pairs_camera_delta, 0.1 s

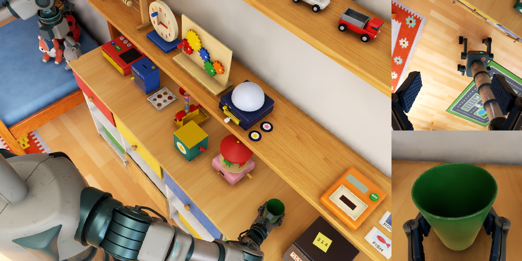R 317 325 1389, 58 -44 69, 78 52 -33, 64. L -439 -260 1143, -2 57 82, 92 33 -20, 96. Base. Camera 1365, 2 -57 -82

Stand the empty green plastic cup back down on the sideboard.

R: position x=+0 y=+0 z=+0 grip=+31 | L: position x=+0 y=+0 z=+0 | base forward=+0 left=+0 turn_left=+0.0
